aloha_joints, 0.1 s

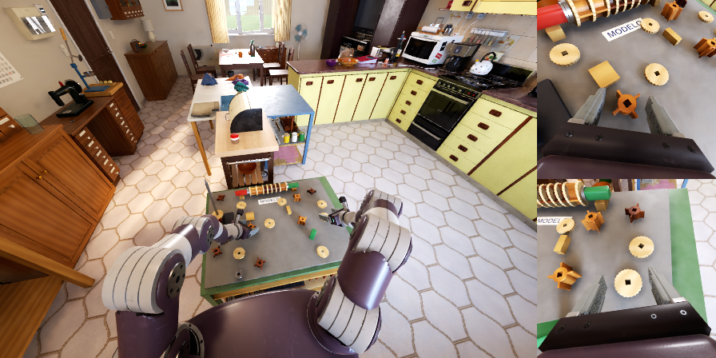R joints 45 52 46 61 -82 -39 -151, 502 -436 59, 69 18 -70, 26 -97 0, 74. L joints -15 38 77 45 -48 -29 -158, 517 -18 48, 50 -51 -70, -71 -70 0, 70. Torso joints 756. Base. Camera 23 -18 875, 69 -14 -71, -19 -98 0
[-0.261, 0.665, 1.336, 0.780, -0.836, -0.514, -2.761, 0.75, 0.787, 0.916, 0.805, 1.059, -1.428, -0.677, -2.636, 0.78, 0.756, 0.000, 0.000, 0.000]

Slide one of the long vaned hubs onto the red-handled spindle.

[-0.256, 0.667, 1.339, 0.777, -0.841, -0.523, -2.769, 0.32, 0.787, 0.917, 0.804, 1.059, -1.428, -0.677, -2.636, 0.78, 0.756, 0.000, 0.000, 0.000]
